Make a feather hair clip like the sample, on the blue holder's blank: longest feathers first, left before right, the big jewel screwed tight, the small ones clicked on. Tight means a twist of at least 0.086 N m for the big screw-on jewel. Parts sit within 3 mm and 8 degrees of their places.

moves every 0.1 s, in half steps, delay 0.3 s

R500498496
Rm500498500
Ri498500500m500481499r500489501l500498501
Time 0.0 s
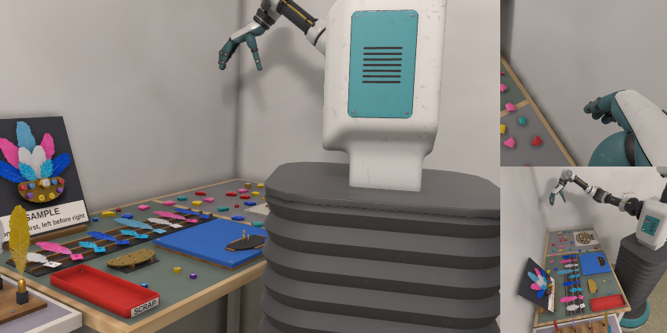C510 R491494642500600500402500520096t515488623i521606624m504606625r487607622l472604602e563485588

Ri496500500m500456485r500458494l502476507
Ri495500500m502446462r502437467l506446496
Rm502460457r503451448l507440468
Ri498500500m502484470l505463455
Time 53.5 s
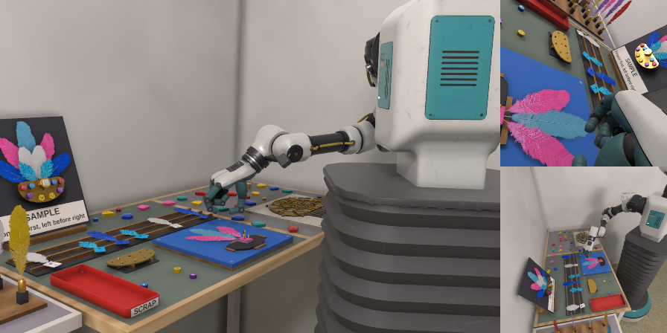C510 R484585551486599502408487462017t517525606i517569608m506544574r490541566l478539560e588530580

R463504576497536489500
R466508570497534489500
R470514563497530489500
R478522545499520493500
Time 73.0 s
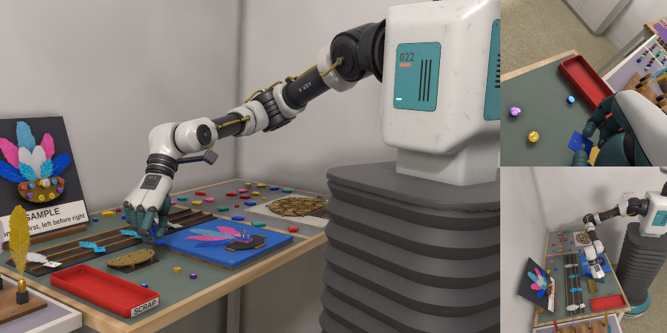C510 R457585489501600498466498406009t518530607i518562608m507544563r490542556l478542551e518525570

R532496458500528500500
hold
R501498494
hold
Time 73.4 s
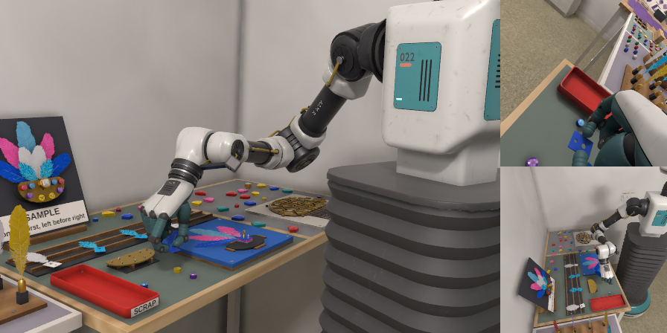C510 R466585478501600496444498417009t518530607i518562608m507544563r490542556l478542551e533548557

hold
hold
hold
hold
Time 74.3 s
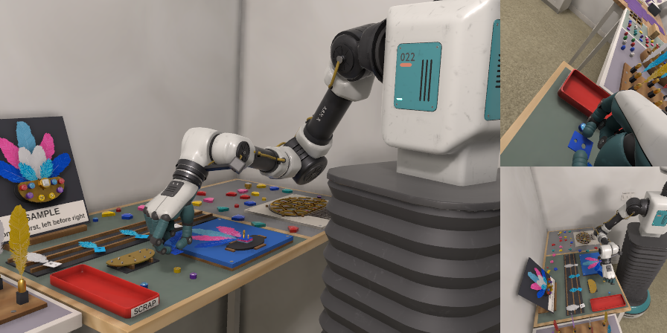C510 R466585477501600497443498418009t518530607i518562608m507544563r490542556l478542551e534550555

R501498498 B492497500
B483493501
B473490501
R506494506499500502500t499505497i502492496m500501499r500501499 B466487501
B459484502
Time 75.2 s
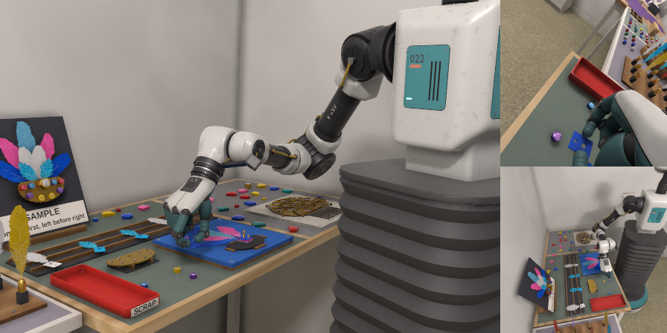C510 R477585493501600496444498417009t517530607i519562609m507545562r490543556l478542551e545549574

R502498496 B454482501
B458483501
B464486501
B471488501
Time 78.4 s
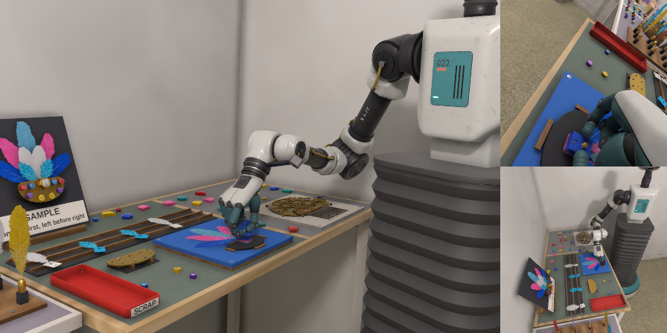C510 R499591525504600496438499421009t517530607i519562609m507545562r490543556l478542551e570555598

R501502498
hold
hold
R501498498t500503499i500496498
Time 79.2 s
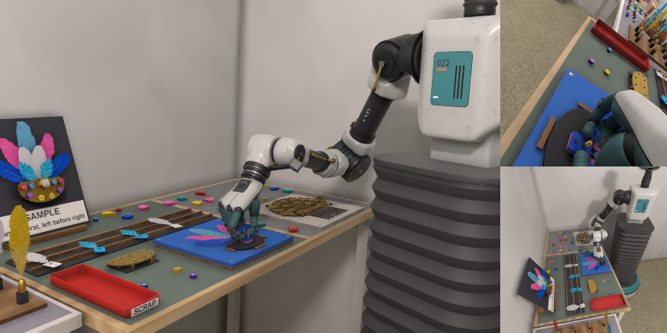C510 R499592525504600496438499421009t517530607i518562609m507545562r490543556l478542551e571556598

R498466499t500498499m500499504r500499502l500499501
R486456508500502500500i499502499m500499506r500498506l501498505
R471454520502504501500m500500506r500499504l500499503
R447472537502506501500m500500506r500498504l501499505
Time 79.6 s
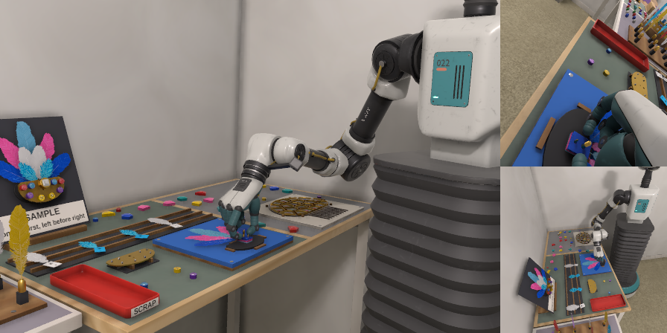C510 R499590525504600496438499421016t517525607i518567609m507545562r490543556l478542551e569554600

R428494552502508501500m500500505r500499505l501499504
R419508560502510501500m500499504
R417508559503510504500m500499503
R417506559503510504500r500500502l500500501
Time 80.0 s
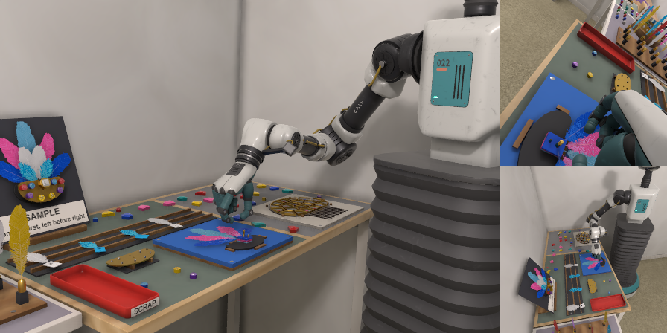C510 R491584531503600497436500423016t517526606i517568608m507544571r490540562l478540556e557540611

R417506559503510504500
R420508559503510504500
R423510556504510502500
R434512550504508502500
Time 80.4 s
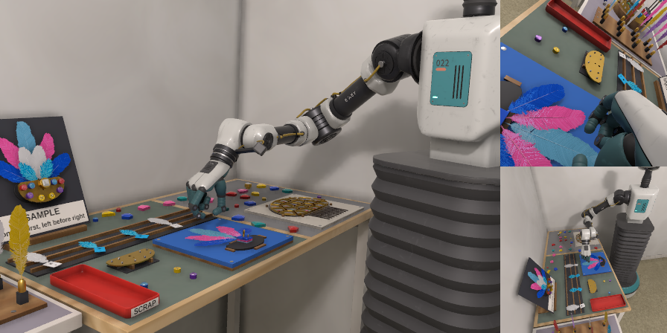C510 R473586543502600498430500428015t517526606i517568608m507543574r490540566l479539559e549531613

R447516539504508502500
R467522523
R485526510
R496518503
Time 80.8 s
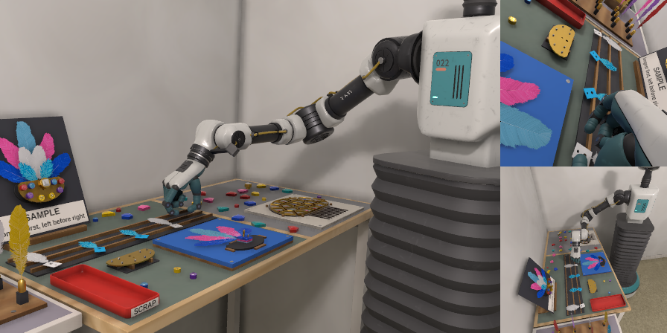C510 R458589555501600499426500433015t517526606i517568608m507543574r490540566l478539559e545534608

hold
hold
R503496499
hold
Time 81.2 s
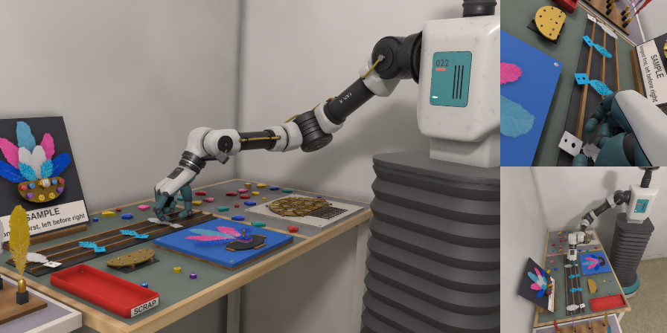C510 R454593557501600500425501434015t517526606i517568608m507543574r490540566l478539559e545537605

hold
hold
R502496501
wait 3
R502504496
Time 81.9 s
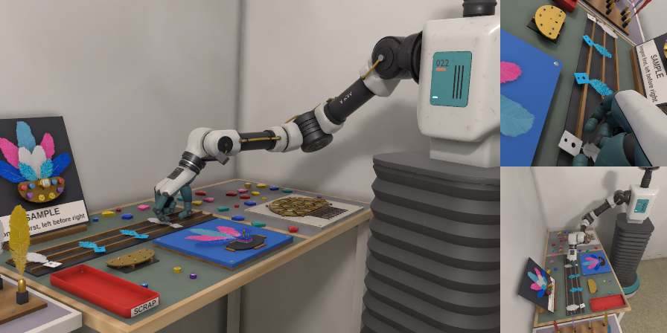C510 R454593558500600500425500434015t517526606i517568608m507543574r490540566l478539559e545537605

R502512496
R502514496
R501512498499500502500
hold
hold
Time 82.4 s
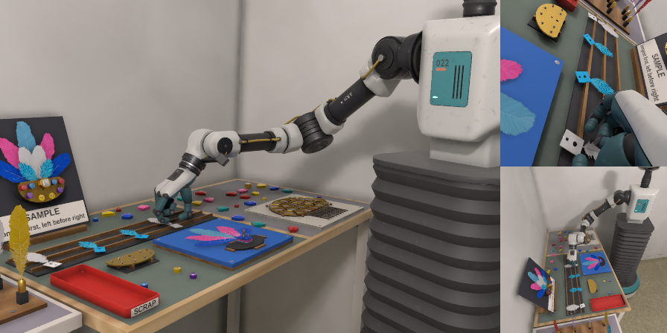C510 R454595557500600500425500434015t517526606i517568608m507543574r490540566l478539559e546539604

hold
R503498499t500505500i500495500
R503500499
Ri500495500
Ri501495500
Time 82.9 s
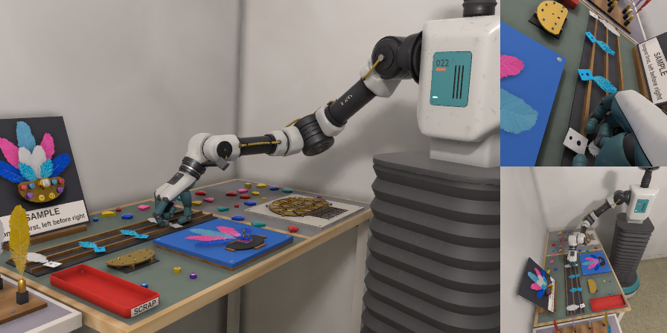C510 R454597557500600500425500434015t517526606i517568608m507543574r490540566l478539559e546539603

Rt500499500i500500501
Rt500499499i500498499m500500499r500501499
Rt501502498i501497498m500500497r500500497l501500498
Rt501506498i501493498
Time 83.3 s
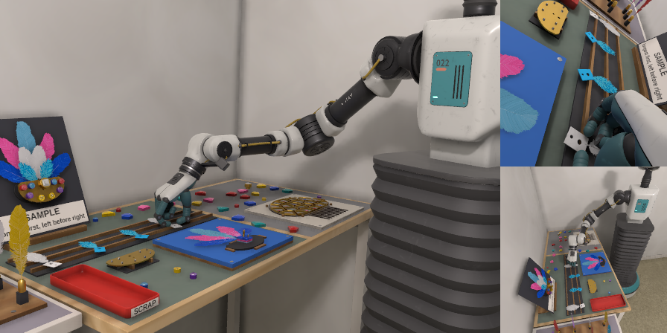C510 R454597557499600500425499434008t517530607i518563608m507543574r490540566l478539559e546540603

Rm500500497r500500497l501500497
R504488497m500500497r500500497
R503472499m500500497r500500497l501500498
R510454490500498500500t500506497i501494497m500500497r500500497l500500498
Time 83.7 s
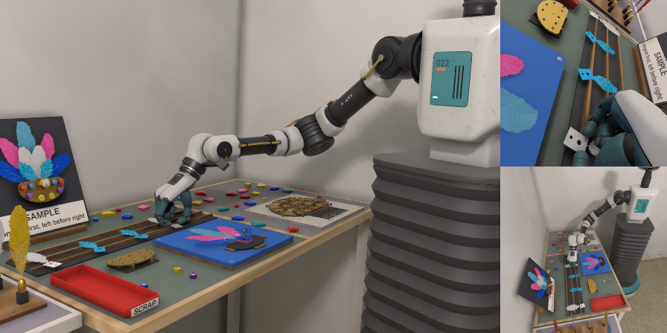C510 R454597557500600500425499434008t518530606i518562608m507543572r490540564l479539558e546540603

R530446475500496500500m500500497l500500498
R557454458501492498500m500500497r500501497l500500498
R579472443501490498500
R591484434501488498500m500500497r500501498l500501498
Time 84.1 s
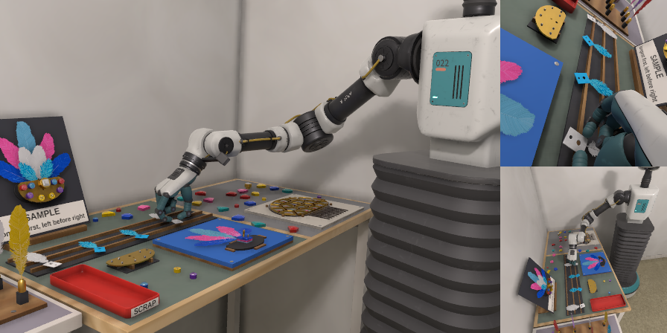C510 R456591556500600500425500433008t518530607i518562608m507543568r490540560l479539555e546534608

R593488430499486497500
R591488429499486497500
R591490429499486497500m500502499r500501499l500501499
R585492437499488497500
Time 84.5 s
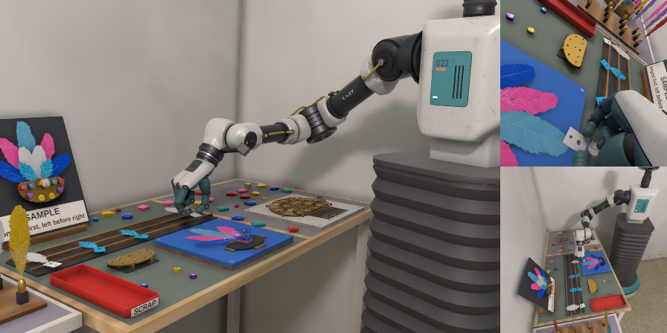C510 R472586545500600501431501428008t518530607i518562608m507543564r490541558l479540552e551533613

R575492443501488498500
R559498455501490498500i501493496r499501499l500501499
R542510466
R524516481
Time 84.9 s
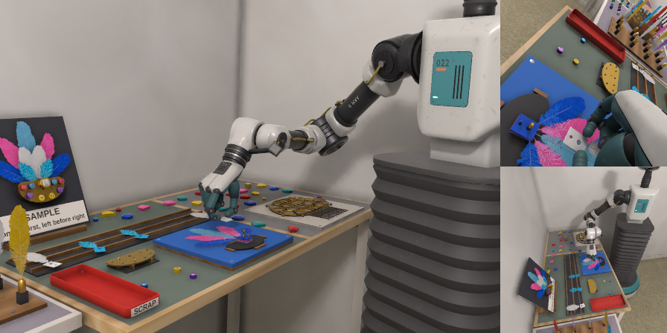C510 R490584531502600500438501422009t518530607i518562608m507545563r490542557l478541551e560545607

R509508491
hold
hold
hold
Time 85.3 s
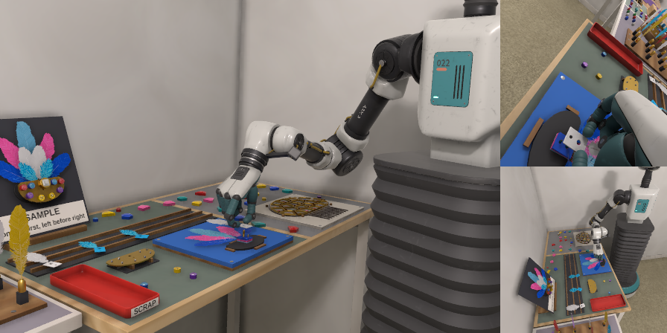C510 R498586526502600501440502420009t518530607i518562608m507545563r490542556l478542551e566553599

hold
R499500497
hold
hold
hold
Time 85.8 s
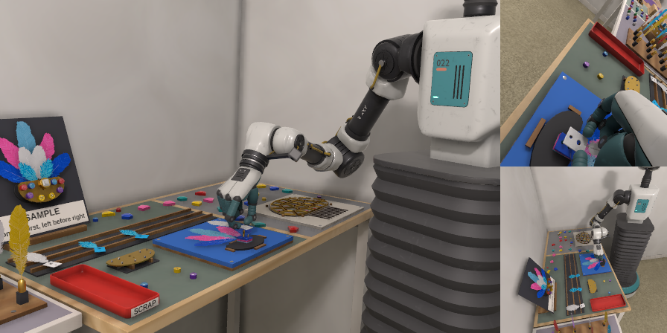C510 R497586526502600501440502420009t518530607i518562608m507545563r490542556l478542551e566553599

R501498498499496502500
R501500498501492503500
R501502498503492504500
R499504497
R499504497
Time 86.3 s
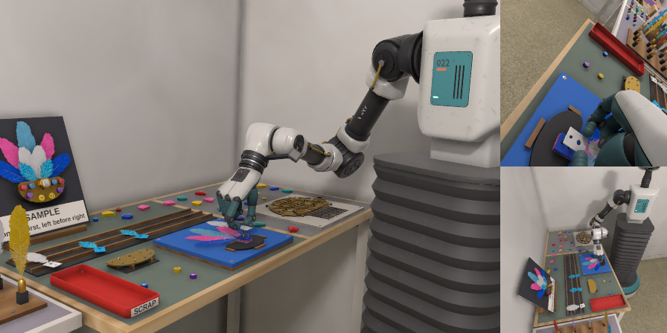C510 R497587526502600500442501419009t518530607i518562608m507545563r490542556l478542551e566553600

R501506498
R502506496
R502508496
R501508498t499505497r500501500
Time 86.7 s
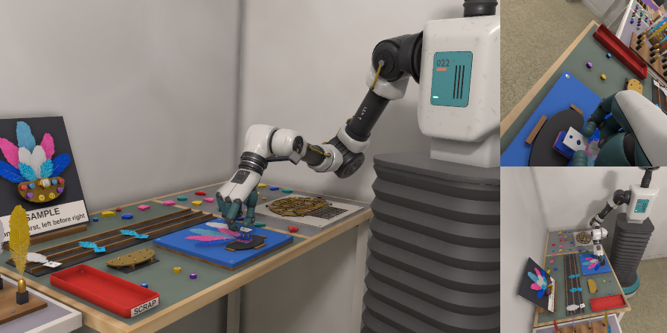C510 R497588526500600501444501417009t518530607i518562608m507545563r490542556l478542551e567554599

R501510498
R501510498
R501510498
R501506498
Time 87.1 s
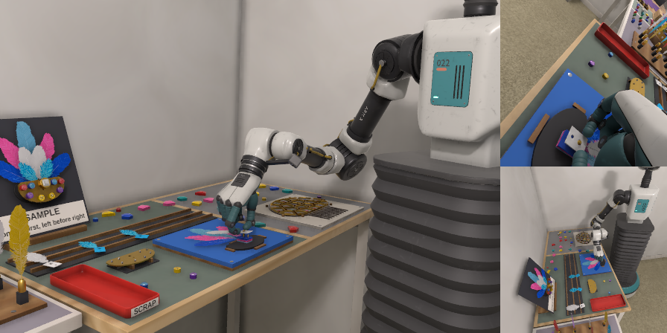C510 R497590526500600501444501417009t518530607i518562608m507545563r490543556l478542551e568555598

hold
hold
hold
Rt500503498i501496498
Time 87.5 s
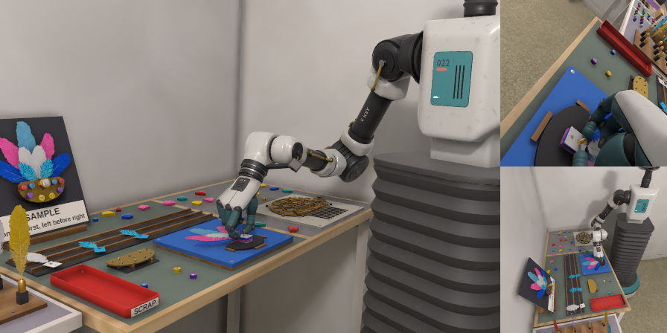C510 R497592526500600501444501417009t517530607i518562608m507545563r490543556l478542551e569556597

R499500497t501500500i500499500
Rt500498500i500502500
R501494498t499495501i499505500
R501482498t499495500
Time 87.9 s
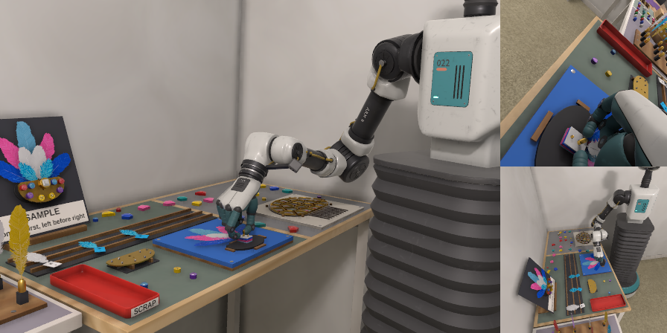C510 R497592526500600501444501417009t518530607i518562608m507545563r490543556l478542551e569556596

R501468498t500498500i500504500m500499505r500498504l501498504
R501454498t500500499m500498507r500499504l500499503
R501450498m500498507r500498507l501498505
R501466498m500500506r500500504
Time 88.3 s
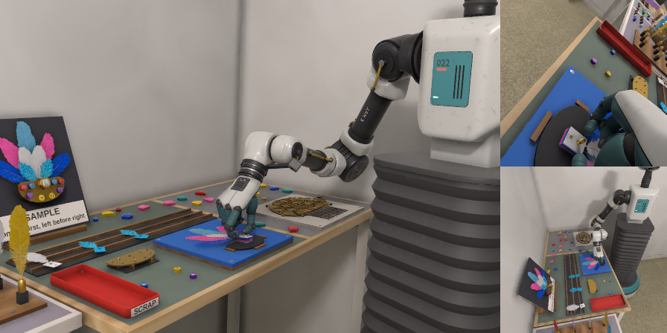C510 R497590526500600501444501417016t517525607i517567608m507545563r490543556l478542551e567555598

Rm500500504r500500503l500500502
Rm500500503r500500502l500500502
R502498496r500500502
Rr500500502
